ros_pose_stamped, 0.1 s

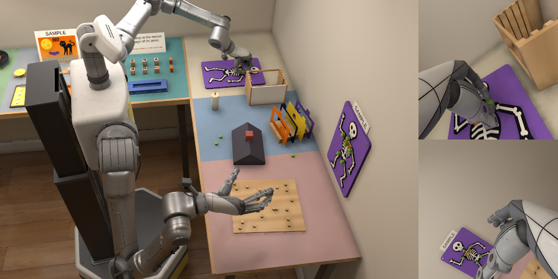R 434 -403 295, 84 54 3, 54 -84 0, 104, tips 9 -10 133, 25 112 135, 7 113 135, -11 113 131. L 677 388 30, 7 -1 -100, -100 2 -7, 1, tips 18 -38 123, 19 -64 124, 7 -47 72, -11 -45 64. Base. Camera 148 -1020 1233, 16 64 -75, 97 -25 0
right_pose: {position: {x: 0.4343, y: -0.4031, z: 0.2951}, orientation: {x: -0.670, y: -0.197, z: -0.687, w: 0.201}}
right_gripper: {position: 0.1037}
right_thumb: {thumb_x: 0.0088, thumb_y: -0.0099, thumb_z: 0.1331}
right_index: {index_x: 0.0249, index_y: 0.1122, index_z: 0.1349}
right_middle: {middle_x: 0.0065, middle_y: 0.1127, middle_z: 0.1353}
right_ring: {ring_x: -0.0114, ring_y: 0.1131, ring_z: 0.1313}
left_pose: {position: {x: 0.6769, y: 0.3883, z: 0.0301}, orientation: {x: -0.698, y: 0.715, z: -0.025, w: 0.021}}
left_gripper: {position: 0.0013}
left_thumb: {thumb_x: 0.0175, thumb_y: -0.0378, thumb_z: 0.1227}
left_index: {index_x: 0.0189, index_y: -0.0635, index_z: 0.1243}
left_middle: {middle_x: 0.0072, middle_y: -0.0471, middle_z: 0.0718}
left_ring: {ring_x: -0.0105, ring_y: -0.0446, ring_z: 0.0642}
base: {forward: 0.0000, left: 0.0000, turn_left: 0.000}

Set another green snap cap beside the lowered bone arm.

right_pose: {position: {x: 0.4341, y: -0.4032, z: 0.2951}, orientation: {x: -0.669, y: -0.197, z: -0.688, w: 0.201}}
left_pose: {position: {x: 0.6768, y: 0.3878, z: 0.0264}, orientation: {x: -0.698, y: 0.715, z: -0.026, w: 0.022}}
left_gripper: {position: 0.0000}
left_thumb: {thumb_x: 0.0184, thumb_y: -0.0430, thumb_z: 0.1213}
left_index: {index_x: 0.0192, index_y: -0.0588, index_z: 0.1217}
left_middle: {middle_x: 0.0072, middle_y: -0.0471, middle_z: 0.0721}
left_ring: {ring_x: -0.0105, ring_y: -0.0446, ring_z: 0.0641}
